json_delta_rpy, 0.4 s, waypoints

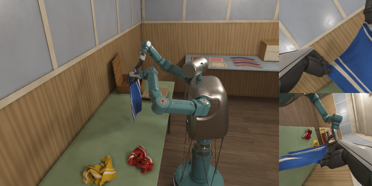R 583 -164 483, 47 20 -86, -19 97 12, 0, tips 10 46 123, 20 38 120, 5 57 128. L 604 62 434, 46 -23 -86, -88 6 -48, 0, tips 17 -38 125, 22 -51 126, 5 -44 124. Base. Camera 270 1487 1040, 16 -89 -43, -99 -17 -3

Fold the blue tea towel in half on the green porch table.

{"right": {"position": {"x": 9.5, "y": -2.1, "z": -15.0}, "rotation": {"roll": -3.1, "pitch": -3.9, "yaw": -0.4}, "thumb": {"thumb_x": 10.6, "thumb_y": 34.3, "thumb_z": -20.5}, "index": {"index_x": -1.5, "index_y": -12.3, "index_z": -7.6}, "middle": {"middle_x": 0.1, "middle_y": -21.1, "middle_z": -11.3}}, "left": {"position": {"x": 6.0, "y": 8.5, "z": 20.1}, "rotation": {"roll": 6.3, "pitch": -5.5, "yaw": 4.7}, "thumb": {"thumb_x": 3.2, "thumb_y": -40.0, "thumb_z": -22.0}, "index": {"index_x": -4.5, "index_y": 28.9, "index_z": -15.5}, "middle": {"middle_x": 0.5, "middle_y": 9.3, "middle_z": -6.7}}, "base": {"forward": 0.1, "left": 0.2, "turn_left": 0.0}}
